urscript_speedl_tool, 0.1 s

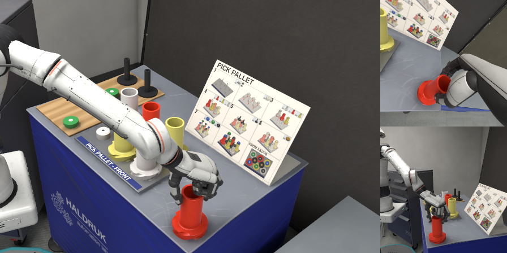R 64 919 927, 1 100 0, 91 -1 40, 57, tips 22 27 176, 34 105 178, 9 105 178, -14 57 88, -30 57 80. Base. Camera 1053, 4 59 81, 100 -6 0

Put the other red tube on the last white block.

speedl(in_tool([0.002, -0.001, -0.007, 0.00, 0.00, 0.00]), a=5)
rq_move(177)
set_thumb([0.000, 0.000, 0.000])
set_index([0.000, 0.000, 0.000])
set_middle([0.000, 0.000, 0.000])
set_ring([0.000, 0.005, -0.012])
set_little([-0.003, 0.006, -0.018])
set_base([0.000, 0.000, 0.00])
